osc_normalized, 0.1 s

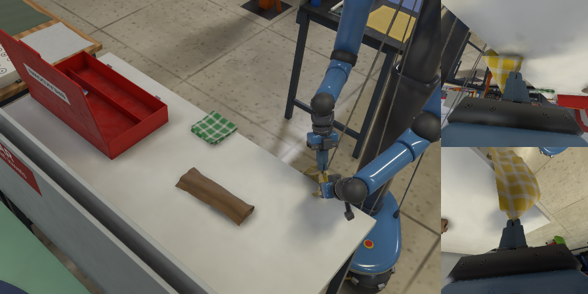R 417 -39 110, 26 36 -90, -83 56 -1, 3. L 460 6 73, -38 -56 -74, 82 -57 0, 2. Base. Camera 1457 400 1305, -52 -46 -72, -68 74 3

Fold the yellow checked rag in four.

[0.000, 0.000, 0.000, 0.000, 0.000, 0.000, 0.89, 0.010, 0.017, 0.002, 0.017, -0.009, 0.001, 0.98, 0.000, 0.000, 0.000]
